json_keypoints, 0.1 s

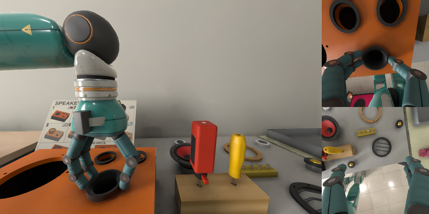R 385 -330 315, 30 -7 -95, -1 -100 7, 126, tips 0 -75 146, 12 74 147, -12 74 147. L 366 127 134, -1 0 -100, -6 -100 0, 55, tips 0 37 146, 12 -36 147, -12 -36 147. Base. Camera 200 9 294, 98 9 -15, 10 -100 0
{"right": {"points": [349.0, -321.9, 429.2, 386.2, -257.3, 310.1, 384.7, -403.0, 320.2], "thumb": [0.0, -74.9, 145.6], "index": [11.5, 73.7, 146.7], "middle": [-11.5, 73.7, 146.7]}, "left": {"points": [366.9, 127.4, 254.2, 363.7, 89.6, 134.3, 368.5, 164.6, 134.1], "thumb": [0.0, 36.7, 145.6], "index": [11.5, -35.6, 146.9], "middle": [-11.5, -35.6, 146.7]}, "base": [0.0, 0.0, 0.000]}

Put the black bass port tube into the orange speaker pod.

{"right": {"index": [11.5, 73.6, 146.8], "middle": [-11.5, 73.6, 146.8]}, "left": {"points": [366.9, 127.4, 254.4, 363.6, 86.7, 134.5, 368.7, 167.5, 134.3], "thumb": [0.0, 38.8, 145.6], "index": [11.5, -39.6, 146.9], "middle": [-11.5, -39.6, 146.7]}}
